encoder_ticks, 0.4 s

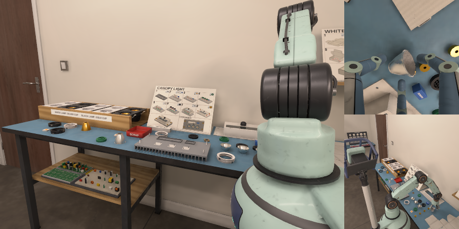R joints 106 50 95 12 38 -141, -185 -515 836, 0 1 -100, 91 41 0, 68, tips 0 -42 147, 36 21 147, -36 21 147. Torso joints 273. Base. Camera 111 452 1150, 28 -93 -22, -96 -29 3
3259,2618,3133,2190,2480,444,68,0,-42,147,36,21,147,-36,21,147,273,0,0,2048

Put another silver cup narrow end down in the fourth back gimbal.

3257,2631,3132,2194,2466,441,68,0,-41,146,36,21,147,-36,21,147,273,0,0,2048
